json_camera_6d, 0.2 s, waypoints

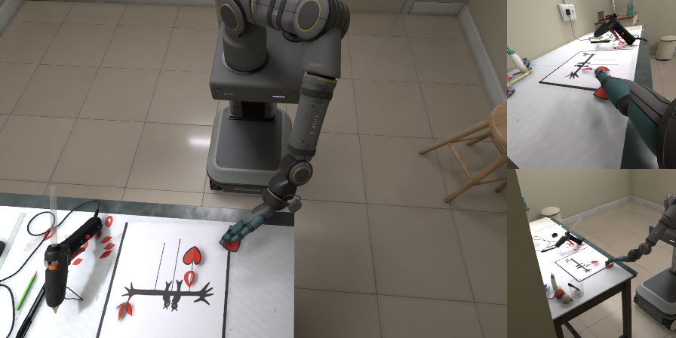R 6 193 657, 7 98 20, -99 6 9, 24, tips 46 87 63, 23 121 81, 6 126 88. Camera 1410, -1 -43 -90
{"arm": {"position": [0.006, 0.193, 0.657], "rotation": [-0.073, 0.201, -0.977, -0.995, 0.058, 0.087], "gripper": 0.024, "thumb": [0.046, 0.087, 0.063], "index": [0.023, 0.121, 0.081], "middle": [0.006, 0.126, 0.088]}}

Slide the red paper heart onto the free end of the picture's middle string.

{"arm": {"position": [0.005, 0.193, 0.658], "rotation": [-0.089, 0.201, -0.975, -0.993, 0.061, 0.103], "gripper": 0.024, "thumb": [0.047, 0.087, 0.063], "index": [0.022, 0.121, 0.081], "middle": [-0.003, 0.126, 0.088]}}
